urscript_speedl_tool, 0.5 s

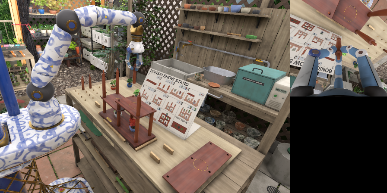R -33 309 944, 0 100 0, -64 0 77, 13, tips 0 -14 145, 12 7 145, -13 8 145. Base. Camera 640, 4 46 89, 100 -8 0

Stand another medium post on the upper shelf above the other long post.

speedl(in_tool([0.045, -0.277, -0.015, 0.00, 0.00, 0.00]), a=5)
rq_move(255)
set_thumb([0.000, 0.000, 0.000])
set_index([0.000, 0.000, 0.000])
set_middle([0.000, 0.000, 0.000])
set_base([0.000, 0.000, 0.000])
